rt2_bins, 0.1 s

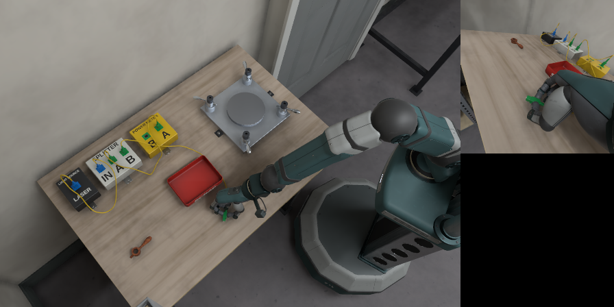R 521 433 2, -12 35 -93, 97 23 -4, 1, tips 19 35 106, 20 57 108, 7 44 71. Base. Camera 397 754 1199, 17 -39 -91, -86 -51 6

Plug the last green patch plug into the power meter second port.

0 128 128 138 128 128 128 255 128 126 129 128 130 129 128 128 127 128 128 128
